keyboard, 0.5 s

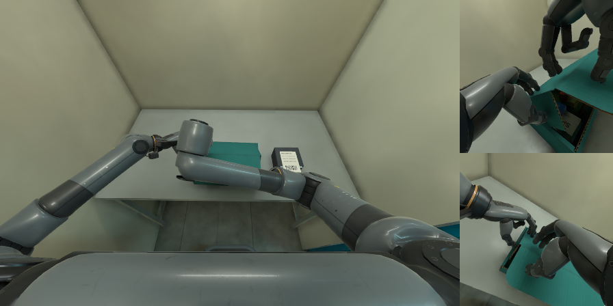R -115 459 329, -14 99 -5, 6 6 100, 49, tips 17 14 123, 27 79 124, 6 80 124, -13 40 67. L -154 525 391, 54 84 -3, -51 29 -81, 50, tips 17 -13 124, 27 -80 125, 6 -80 124, -13 -40 67. Base. Head 0 54. Camera 678, 0 81 58, 100 0 0

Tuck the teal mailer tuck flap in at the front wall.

R> a2 f5 w1 L> x2
